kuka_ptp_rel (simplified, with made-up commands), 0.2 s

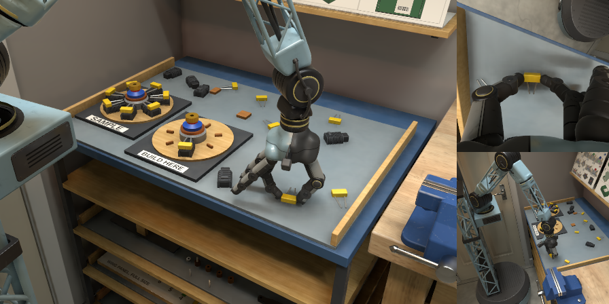R joints 55 44 4 112 -7 24 -145, 435 -472 41, 0 0 -100, -17 99 0, 31, tips 0 -29 176, 30 116 164, 0 24 178, -30 113 166. Torso joints 658. Camera -413 -760 718, 75 39 -54, 46 -89 0

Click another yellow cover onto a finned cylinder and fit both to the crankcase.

PTP_REL {A1 0.07, A2 -2.60, A3 0.60, A4 1.20, A5 -0.25, A6 1.46, A7 -0.08}
GRIP(16.0)
SET_index({index_x 0.0, index_y -4.4, index_z 3.0})
SET_ring({ring_x 0.0, ring_y -4.3, ring_z 2.0})
